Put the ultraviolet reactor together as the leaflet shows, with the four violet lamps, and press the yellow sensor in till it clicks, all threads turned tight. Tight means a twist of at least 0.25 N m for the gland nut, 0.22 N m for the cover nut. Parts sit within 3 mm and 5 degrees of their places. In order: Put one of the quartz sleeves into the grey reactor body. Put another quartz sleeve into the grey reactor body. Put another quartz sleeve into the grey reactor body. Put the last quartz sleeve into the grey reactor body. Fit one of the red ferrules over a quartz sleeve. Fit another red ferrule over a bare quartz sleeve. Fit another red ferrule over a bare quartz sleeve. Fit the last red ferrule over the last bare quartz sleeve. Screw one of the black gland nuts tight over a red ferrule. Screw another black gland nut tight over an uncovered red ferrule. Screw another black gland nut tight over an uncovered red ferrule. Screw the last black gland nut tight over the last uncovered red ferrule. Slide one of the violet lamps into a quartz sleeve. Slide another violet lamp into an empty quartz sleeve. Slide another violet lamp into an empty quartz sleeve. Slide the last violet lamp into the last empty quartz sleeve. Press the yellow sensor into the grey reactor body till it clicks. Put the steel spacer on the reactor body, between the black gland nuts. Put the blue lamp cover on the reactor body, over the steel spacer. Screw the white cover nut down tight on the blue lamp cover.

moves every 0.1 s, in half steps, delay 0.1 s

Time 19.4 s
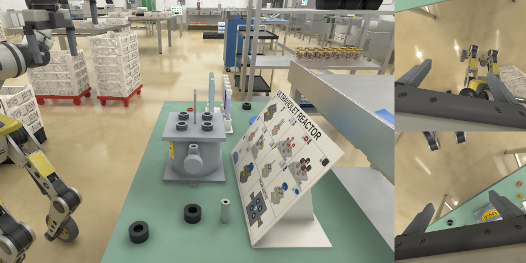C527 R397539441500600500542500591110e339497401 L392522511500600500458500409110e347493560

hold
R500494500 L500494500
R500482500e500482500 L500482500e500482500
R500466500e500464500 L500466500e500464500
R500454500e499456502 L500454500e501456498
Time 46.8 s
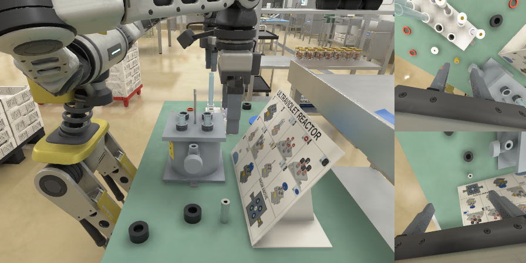C527 R515551363500600500503500600110e453503326 L514563512500600500540499408042e459509560

L511524624502480501500e457544531
L510530620502480501500e465546525
L508538607502484501500
L507544590502488501500
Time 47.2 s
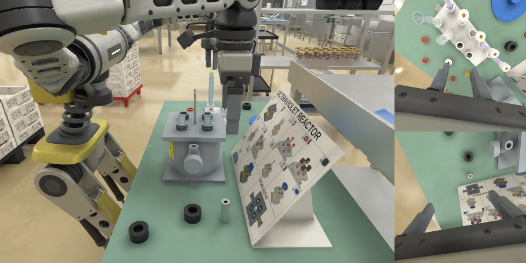C527 R515551363500600500503500600110e453503326 L516568539500600499554500416042e450519567

L506548556502492499500
L503550526
L502548509
L499544502500498500500
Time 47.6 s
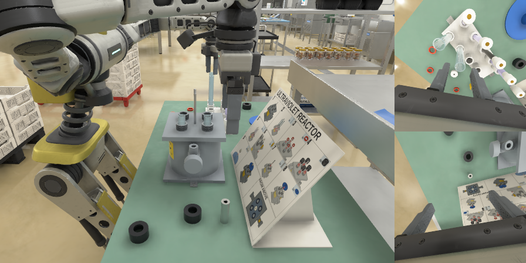C527 R515551363500600500503500600110e453503326 L517578552500600500559500419042e446524569

L500528500
L500508500500500500500
L501500498
hold
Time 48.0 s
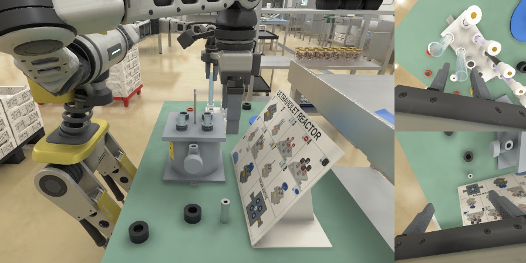C527 R515551363500600500503500600110e453503326 L517585552500600500559500419042e447525569

hold
hold
L500500500500500500460
L502500499500500500460
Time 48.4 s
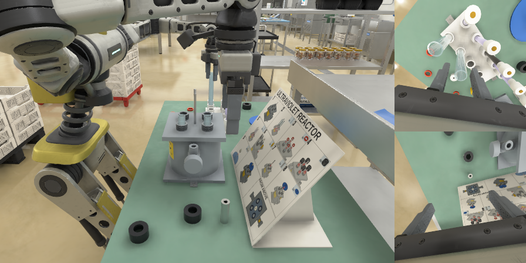C527 R515551363500600500503500600110e453503326 L517585552500600500559500419040e447525569

L502500499500500500475
L501496498
L500476500
L500454500
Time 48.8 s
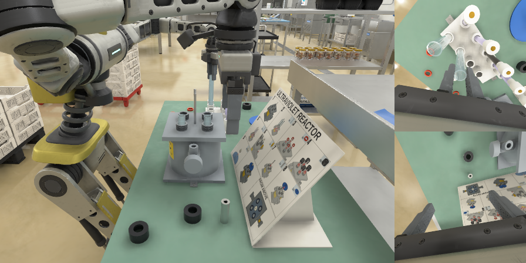C527 R515551363500600500503500600110e453503326 L517584552500600500559500419022e447525569

L500442500
L500440500
L499440498
L498438493500496500500
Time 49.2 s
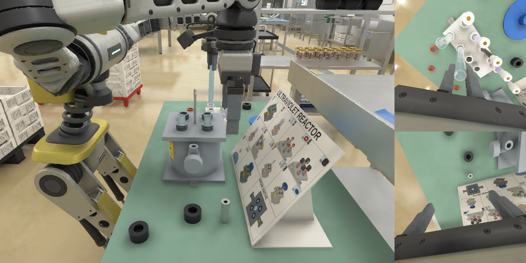C527 R515551363500600500503500600110e453503326 L517571552500600500559500419022e447523569

L492432471500490500500
L485428445500484500500
L478430420500478500500
L474434405500474500500
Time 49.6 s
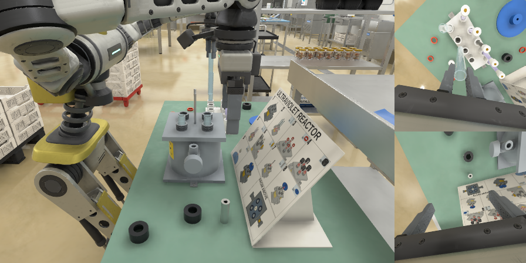C527 R515551363500600500503500600110e453503326 L514556543501600500567500425022e448519568

L471442395500470500500
L470450391499466502500e526452474
L469456386498464501500e528446469
L468462384498462499500e530444463
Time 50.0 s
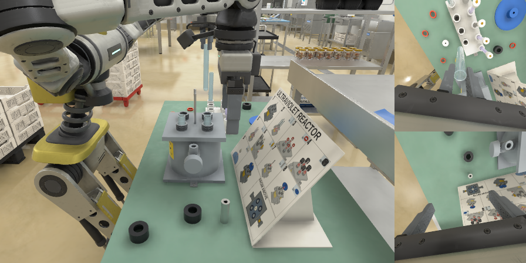C527 R515551363500600500503500600110e453503326 L508544520500600501582500443022e453511564

L468468384498462499500e532444457
L468474382498462501500e532442449
L467482380498462501500e533440439
L467490380498462499500e533440432
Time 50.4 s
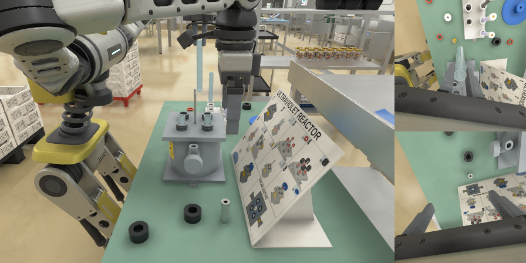C527 R515551363500600500503500600110e453503326 L501537494500600501595500469022e460498554

L467496380498464499500e531442424
L467502380498468499500e530446415
L467504380498472499500e527452410
L470504385498476499500e521458408
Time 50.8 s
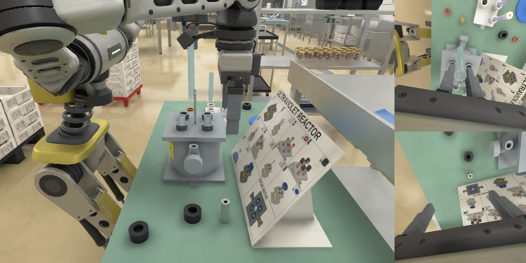C527 R515551363500600500503500600110e453503326 L493536468501600501600500495022e467485537

L477504408498482501500e515470423
L484504435498490501500
L493502467
L499502489498498499500
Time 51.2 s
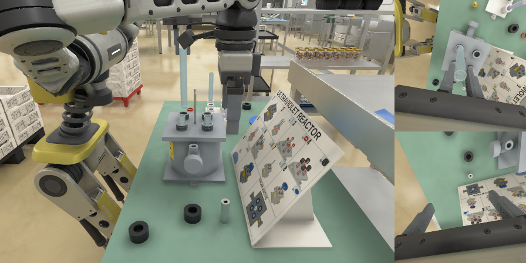C527 R515551363500600500503500600110e453503326 L488537450500600501600500506022e470478520

L501500498
hold
L500502500
L499516502
L498532501
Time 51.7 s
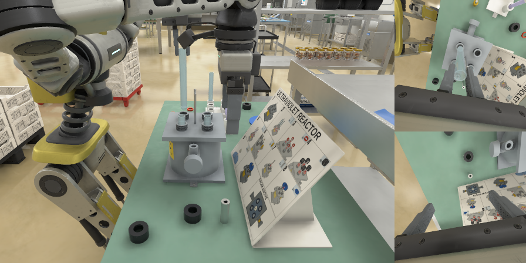C527 R515551363500600500503500600110e453503326 L488538450500600500600500507022e471478520

L498540501
L500548500
L502568501e517512492
L500588500e522516488
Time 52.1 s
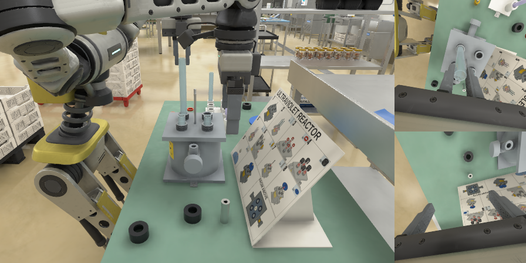C527 R515551363500600500503500600110e453503326 L488545450500600500600500507022e473480520

L500596500e528522483
L500598500e532526478
L500596500e533526474
L500590500e531526472
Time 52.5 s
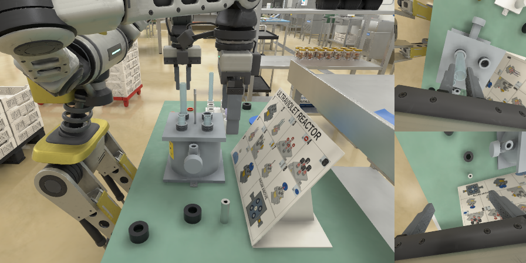C527 R515551363500600500503500600110e453503326 L488567450500600500600500507022e479484516

L500572500
L500548500
L500522500
hold
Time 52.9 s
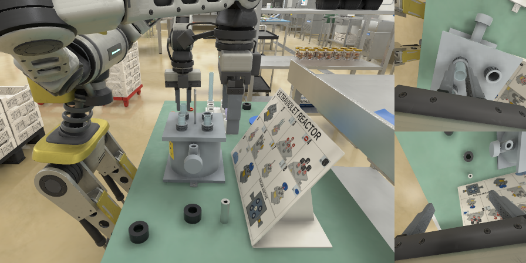C527 R515551363500600500503500600110e453503326 L488583450500600500600500507022e485489511

hold
L500502500500500500520
hold
hold
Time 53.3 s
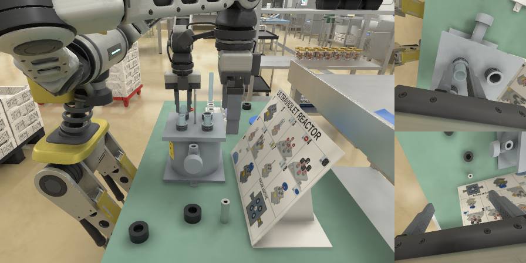C527 R515551363500600500503500600110e453503326 L488584450500600500600500507041e485490510

hold
L500494500
L500476500
L501458504
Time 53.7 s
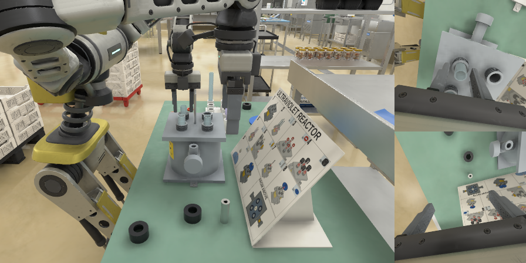C527 R515551363500600500503500600110e453503326 L488583450500600500600500507042e485490511

L505462518
L510474536
L517482568500502500500
L524484595e461510595
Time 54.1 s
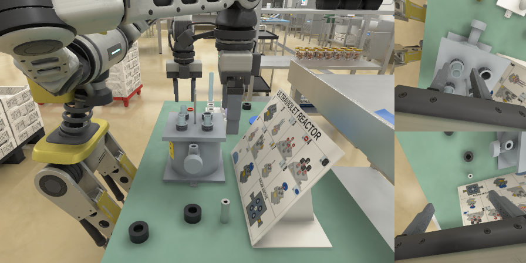C527 R515551363500600500503500600110e453503326 L489576454500600500600500507042e482488518

L527488612500502500500e450518604
L530492615e450542610
L530494617502504501500e452568613
R500500500 L529496619e446578603
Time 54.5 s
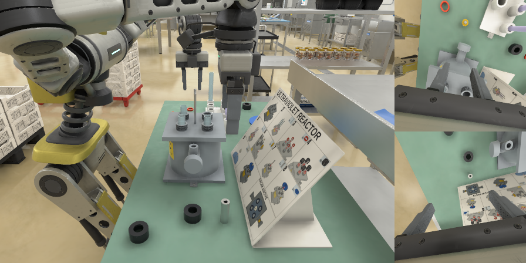C527 R515551363500600500503500600110e453503326 L496573480500600499600500505042e472493541

L531496620502502501500e440580589
L531496620502502501500e437572571
L531494620502504499500
L532494618
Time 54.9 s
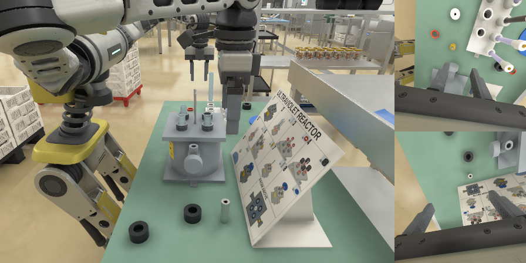C527 R515551363500600500503500600110e453503326 L502572507500600499600500502042e458510561

L532494618502502501500
L531494620502502501500
L531496620502504499500
L531496620
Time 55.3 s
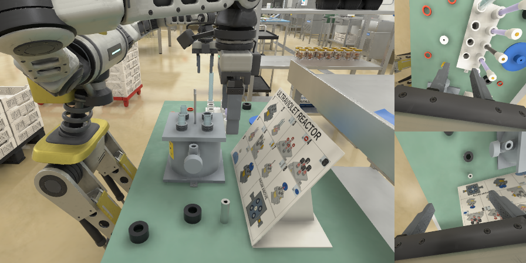C527 R515551363500600500503500600110e453503326 L509571533500600499600500500042e447520568

L531500620502502501500
L532506618
L526516602
L522524580502502499500
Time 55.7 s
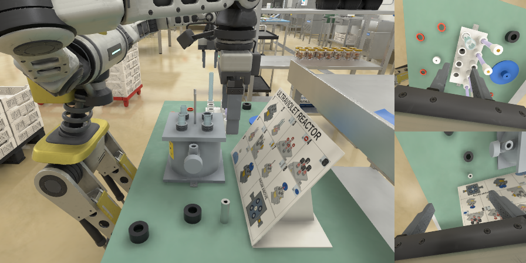C527 R515551363500600500503500600110e453503326 L515572558500600499600500499042e444524570

L515534546
L509542519
L502546507
L501544502
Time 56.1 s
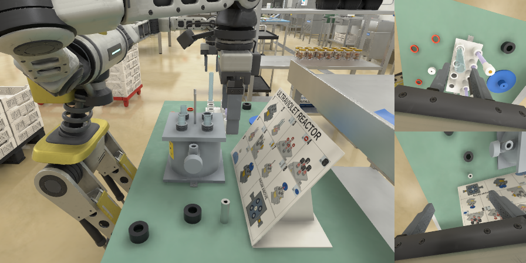C527 R515551363500600500503500600110e453503326 L517580567500600500600500497042e445525570

L500526500
L501508498
hold
hold
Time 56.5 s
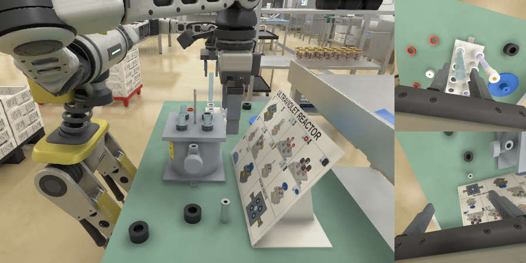C527 R515551363500600500503500600110e453503326 L517585567500600500600500498042e445527570

L502500501500500500460
L500498500500500500460
L500500500500500500462
hold
L500496500
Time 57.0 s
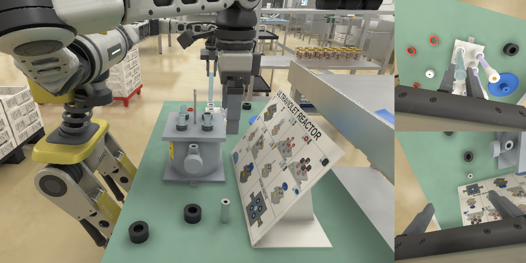C527 R515551363500600500503500600110e453503326 L517585567500600500600500498022e445527570

L500476500
L500454500
L500444500
L500440500
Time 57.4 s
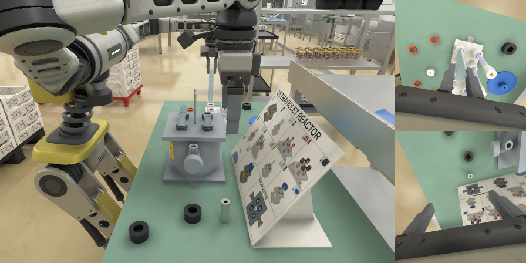C527 R515551363500600500503500600110e453503326 L517580567500600500600500498022e445526570

L499440498
L500440494
L498436472
L497432447
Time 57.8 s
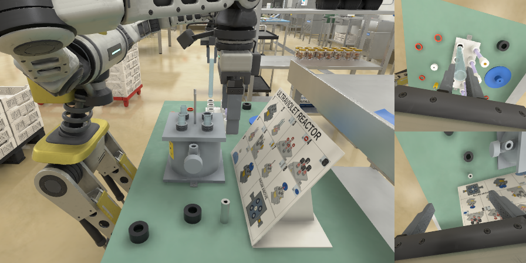C527 R515551363500600500503500600110e453503326 L517566566500600500600500498022e446523569

L494432421500502500500
L492438402
L491446391500502500500e522462483
L492452387499504502500
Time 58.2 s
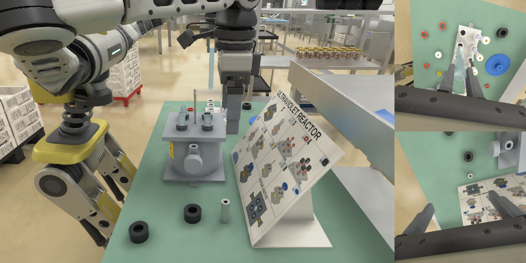C527 R515551363500600500503500600110e453503326 L516552550501600500600499497022e449518567

L492456385
L491462383498502499500
L491468383498504499500
L492472381e540450456
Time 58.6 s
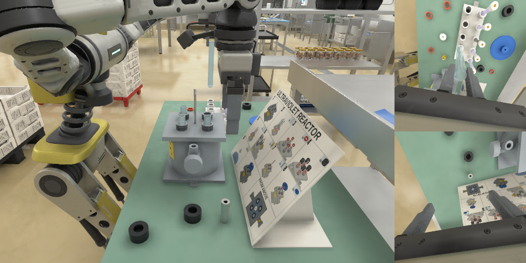C527 R515551363500600500503500600110e453503326 L514542525500600501600500495022e456509562

L490478378499502502500e543448448
L490484378500504500500e544454442
L492490379e546460436
L493494377498502499500e546462430
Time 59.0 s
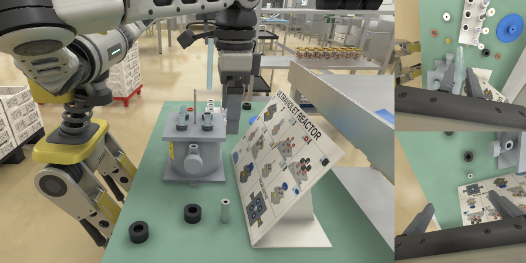C527 R515551363500600500503500600110e453503326 L512537498500600501600500492022e466498550

L491500376498502499500e544466423
L491504376498502499500e542470416
L492504379498502499500e539474411
L492504385498502499500e534480412
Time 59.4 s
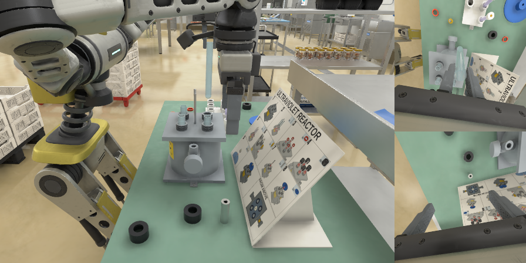C527 R515551363500600500503500600110e453503326 L510536471500600501600500490022e476491533

L494504408498502499500e526488428
L498504437e515494448
L499502468e506496473
hold
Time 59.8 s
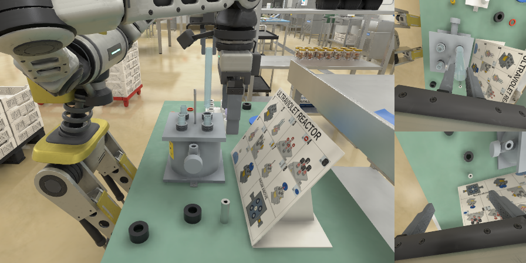C527 R515551363500600500503500600110e453503326 L508537451500600501599500489022e481487517

hold
L502498501
hold
L500502500
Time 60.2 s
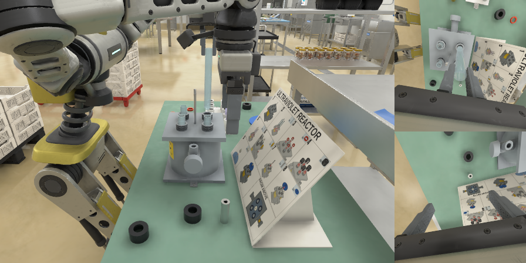C527 R515551363500600500503500600110e453503326 L508537450500600500599500489022e481487516

L500516500
L502532501
L502542499
L500550500
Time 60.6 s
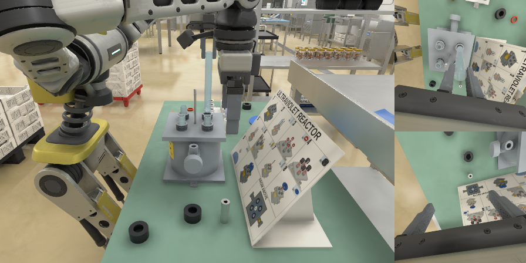C527 R515551363500600500503500600110e453503326 L509541449500600500599500489022e482488517

L500568500
L500588500
L500596500e521530500
L500598500e520530496
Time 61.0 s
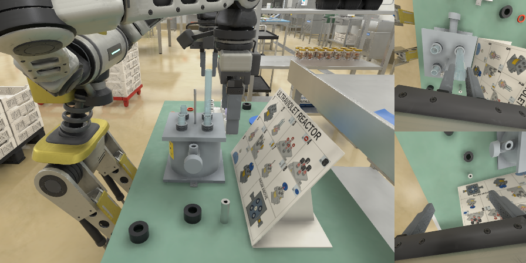C527 R515551363500600500503500600110e453503326 L508553449500600500599500489022e486494518

L500596500e521536492
L500592500e521538492
L500572500e517530492
L500546500e512520493
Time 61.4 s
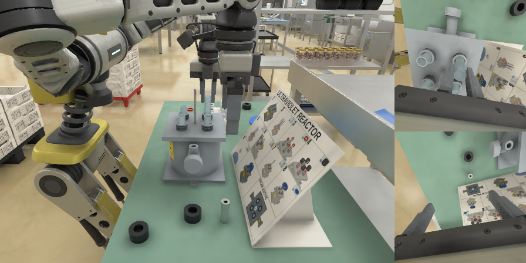C527 R515551363500600500503500600110e453503326 L508577449500600500599500489022e491502516

L500522500e506510495
Le501502498
hold
hold
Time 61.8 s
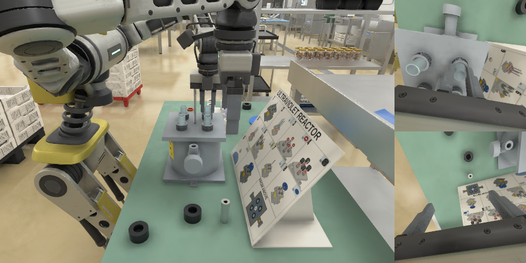C527 R515551363500600500503500600110e453503326 L508584450500600500599500489022e492504515

L500500500500500500531
hold
hold
hold
L500488500
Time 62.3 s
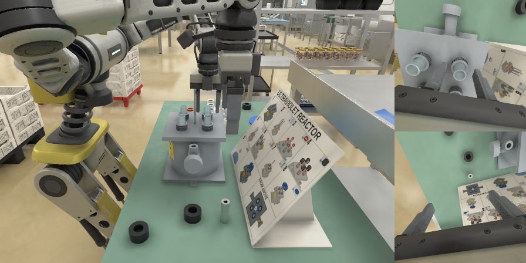C527 R515551363500600500503500600110e453503326 L508584449500600500599500489053e492504515

L500466500
L501460511500502500500
L499478533498506501500
L498504562493514502500
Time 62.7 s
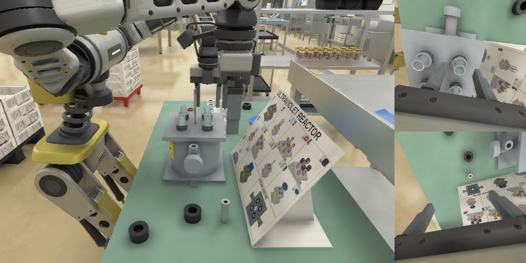C527 R515551363500600500503500600110e453503326 L508578450500600500599500489053e491502517

L497522593489522501500
L494534611486530504500e453538617
L492540617486536506500
L490542616485540508500
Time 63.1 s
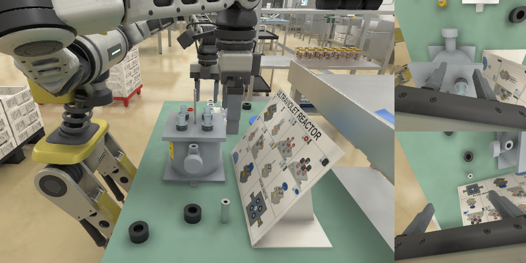C527 R515551363500600500503500600110e453503326 L508581466499600494597500476053e483508538

L484544616483544509500
L476544616483548509500
L468544616484548512500e424546561
L458542615485550514500e431534544
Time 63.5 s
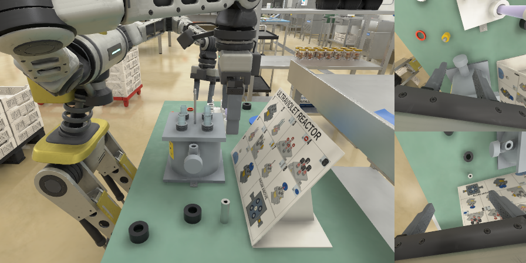C527 R515551363500600500503500600110e453503326 L504591495487597481582500443053e467521559

L448542612487550517500
L441542608487550517500
L433542605489548517500
L427542604492546519500
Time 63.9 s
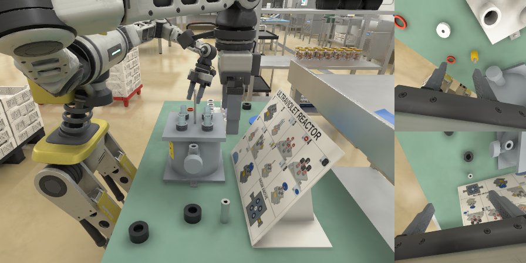C527 R515551363500600500503500600110e453503326 L493601519468592478556499417053e452529568

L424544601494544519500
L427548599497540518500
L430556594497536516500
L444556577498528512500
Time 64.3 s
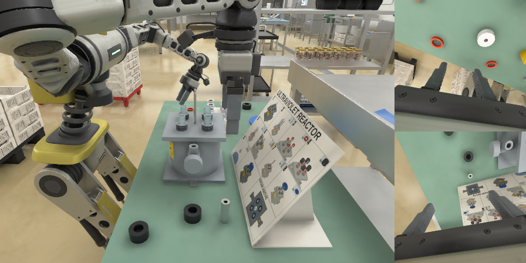C527 R515551363500600500503500600110e453503326 L476611542450586486526500404053e441534571

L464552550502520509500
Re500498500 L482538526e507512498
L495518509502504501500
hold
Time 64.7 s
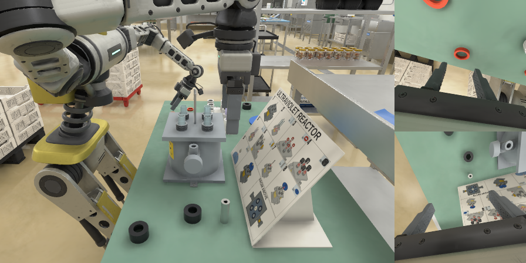C527 R515551363500600500503500600110e453503326 L467622554443582493511500401053e440536571

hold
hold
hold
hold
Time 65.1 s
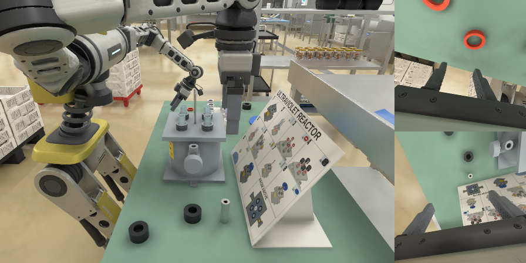C527 R515551363500600500503500600110e453503326 L467622554443582494511500401053e440537571

hold
L511484499500498500500
L524472497498494499500
L545472497500490500500
